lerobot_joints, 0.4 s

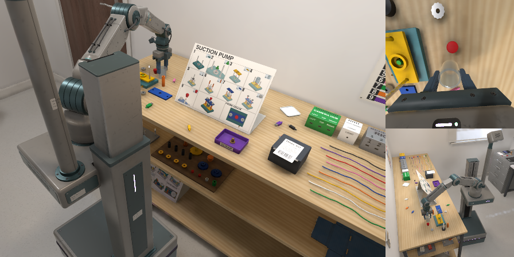R joints 66 56 -5 64 5 61 -77, 298 -609 46, 0 2 -100, 10 -100 -2, 49. Torso joints 503. Base. Camera -739 370 751, 49 -62 -62, -75 -66 7
{"j1.pos": 66.4, "j2.pos": 56.2, "j3.pos": -4.6, "j4.pos": 64.2, "j5.pos": 4.6, "j6.pos": 60.6, "j7.pos": -76.8, "grip.pos": 45, "t1.pos": 503.1, "forward.pos": 0.0, "left.pos": 0.0, "turn_left.pos": 0.0}

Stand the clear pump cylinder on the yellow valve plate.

{"j1.pos": 65.5, "j2.pos": 52.0, "j3.pos": -4.7, "j4.pos": 66.9, "j5.pos": 4.4, "j6.pos": 62.1, "j7.pos": -76.1, "grip.pos": 36, "t1.pos": 503.1, "forward.pos": 0.0, "left.pos": 0.0, "turn_left.pos": 0.0}
